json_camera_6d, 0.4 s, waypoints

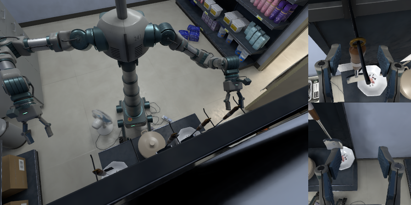R -463 142 624, 31 94 15, -91 34 -25, 60. L 406 22 771, 13 99 7, -98 14 -15, 60. Camera 1944, 6 -49 -87
{"right": {"position": [-0.463, 0.142, 0.624], "rotation": [0.282, 0.061, -0.958, -0.908, 0.340, -0.246], "gripper": 0.060}, "left": {"position": [0.406, 0.022, 0.771], "rotation": [0.161, 0.048, -0.986, -0.978, 0.143, -0.153], "gripper": 0.060}}

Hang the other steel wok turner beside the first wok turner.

{"right": {"position": [-0.463, 0.142, 0.624], "rotation": [0.282, 0.060, -0.958, -0.908, 0.341, -0.246], "gripper": 0.060}, "left": {"position": [0.409, 0.033, 0.772], "rotation": [0.161, 0.043, -0.986, -0.977, 0.145, -0.153], "gripper": 0.060}}
